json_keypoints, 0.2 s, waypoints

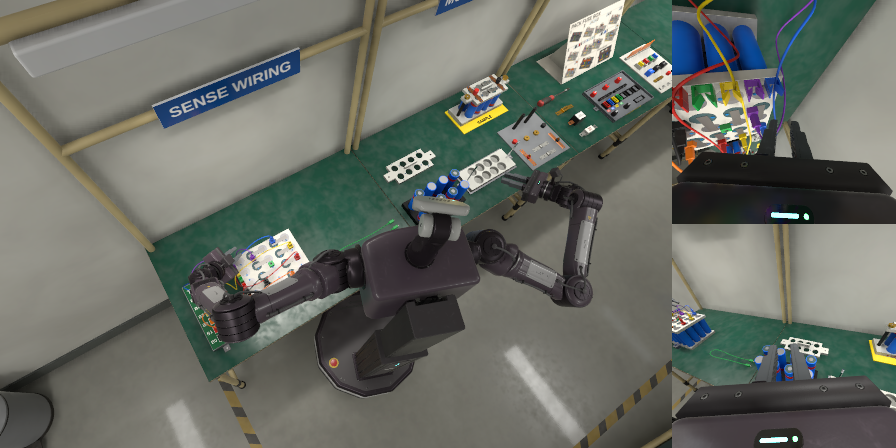R 347 -466 375, 66 67 -34, 71 -70 0, 18. L 282 515 215, 63 -44 -64, 76 50 41, 18. Base. Camera -260 349 1560, 40 -14 -91, -19 -98 7
{"right": {"points": [267.3, -545.7, 416.4, 333.5, -452.4, 375.2, 360.4, -479.2, 375.4]}, "left": {"points": [206.0, 568.3, 291.9, 296.1, 524.8, 223.0, 267.2, 505.7, 207.6]}, "base": [0.0, 0.0, 0.000]}

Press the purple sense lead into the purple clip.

{"right": {"points": [267.4, -545.9, 416.2, 333.6, -452.6, 375.1, 360.5, -479.3, 375.2]}, "left": {"points": [207.5, 567.5, 288.6, 297.4, 524.2, 219.4, 268.3, 505.2, 204.0]}, "base": [0.0, -0.1, 0.000]}
